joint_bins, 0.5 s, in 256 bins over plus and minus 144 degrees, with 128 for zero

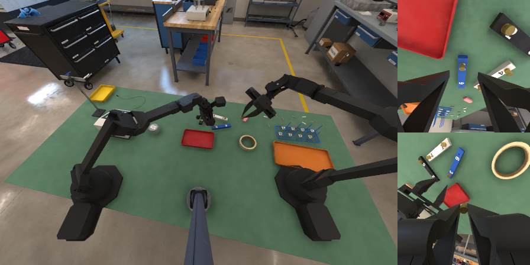R joints 30 -8 109 29 67 -119, 328 -212 1051, -2 51 -86, -66 -66 -37, 10. L joints 55 50 45 12 63 -28, 403 -77 916, 8 -42 -91, 98 18 0, 43. Head 0 55. Camera -88 0 1508, 57 0 -82, 0 -100 0

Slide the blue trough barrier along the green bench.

128 115 140 112 125 105 21 128 128 128 128 127 128 164 128 128
